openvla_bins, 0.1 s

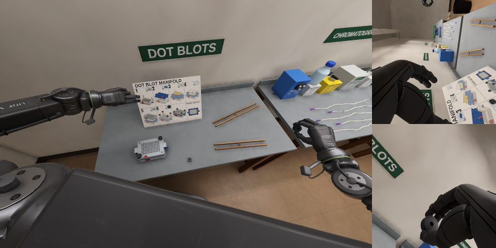R 420 17 465, 8 -24 97, -9 -97 -24, 17, tips 13 23 105, 20 53 106, 5 52 106, -9 36 47, -18 35 43. L -245 -105 546, 25 -21 95, -96 9 27, 66, tips 13 0 105, 20 -78 105, 5 -79 105, -9 -34 56, -18 -33 50. Base. Camera 748, 0 -55 -83

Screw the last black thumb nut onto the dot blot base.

128 128 128 128 128 128 7 128 128 128 128 128 128 128 128 128 128 128 128 128 128 128 128 128 128 128 128 128 211 128 128 128 128 128 128 128 128 128 128 128 128 128 128 128 127 127 126
